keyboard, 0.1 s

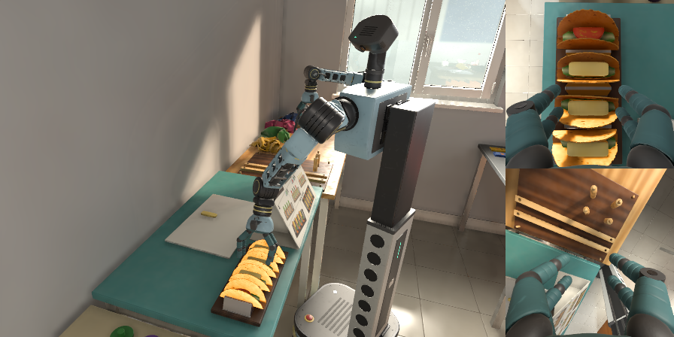R 288 481 1675, 0 100 0, 100 0 8, 53, tips 19 -35 131, 19 35 131, -19 35 131, -19 -35 131. L 16 705 867, -14 91 -38, -94 0 33, 79, tips 19 48 131, 19 -48 131, -19 -48 131, -19 48 131. Base. Camera 1629, 0 42 91, 100 -1 0

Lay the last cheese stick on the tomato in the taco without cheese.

L> a12 r6 w14
